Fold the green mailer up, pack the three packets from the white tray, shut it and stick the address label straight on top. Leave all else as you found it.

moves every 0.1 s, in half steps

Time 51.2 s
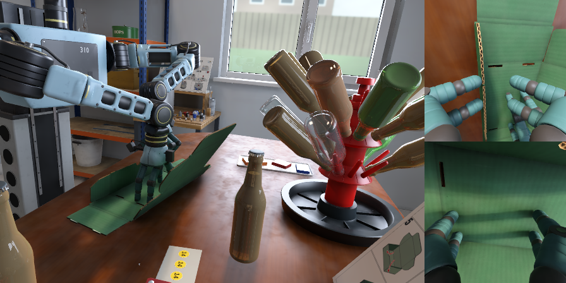C517 R466592435500600500532500595108t519438631i519562631m481562631r481438631e410512390 L463583472516597483588478458033t519525610i519476609m481476609r481525610e476500545

L447480589469502527500
Rt500502501 L471496592471504535500i500499501m500499501
Rm500496501 L498512591476506537500
Rt500502502 L523526592481506537500
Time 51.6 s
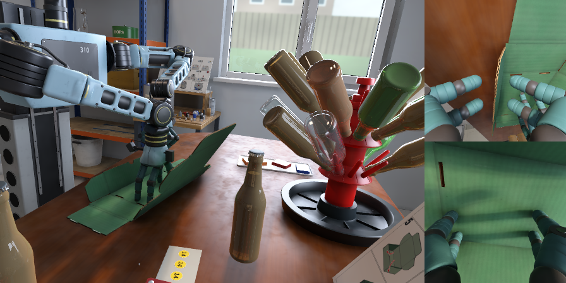C517 R466592435501600500532500595108t519438631i519562631m481562631r481438631e409512389 L459582487498595468590488458033t519525610i519476609m481476610r481525610e467503573

L539536588485506532500
L545550578489506526500
Rt500503501 L544558563492506520500
L532546540
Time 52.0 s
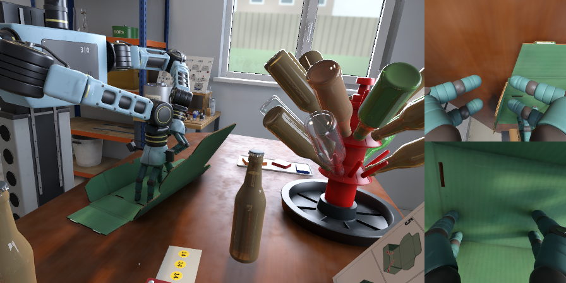C517 R466592435500600500532500595108t518437632i519561631m481562631r481438631e409512389 L465590499482591462590499456033t519525610i519475610m481475610r481525610e457508586

Ri500497502r500503501 L517526520
hold
Rt500504500
hold
